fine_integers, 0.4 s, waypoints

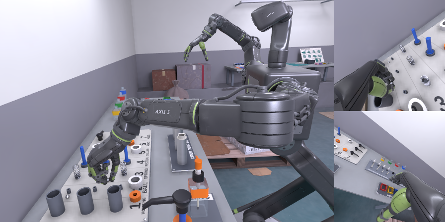R 329 -343 334, 0 0 -100, 100 0 0, 96, tips 15 -12 123, 21 106 124, 4 106 125, -13 107 122, -28 104 102. L 570 377 58, -2 0 -100, -96 -29 2, 4, tips 15 -36 124, 24 -57 126, 7 -55 125, -10 -41 61, -21 -40 56. Base. Camera 313 822 413, 16 -94 -31, -99 -15 -4
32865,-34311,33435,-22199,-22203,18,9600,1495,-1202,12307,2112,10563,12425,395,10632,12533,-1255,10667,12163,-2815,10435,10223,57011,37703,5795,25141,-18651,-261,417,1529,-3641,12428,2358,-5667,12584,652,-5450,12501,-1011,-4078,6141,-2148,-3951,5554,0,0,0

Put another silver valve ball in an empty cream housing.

32816,-34365,33424,-22203,-22205,3,9600,1492,-1200,12307,2113,10562,12425,393,10631,12533,-1256,10666,12164,-2816,10434,10224,53238,31530,19031,24034,-20120,-218,0,1512,-4068,12300,2301,-5424,12510,645,-5294,12423,-1023,-4109,6138,-2051,-3891,5617,0,-3,-1
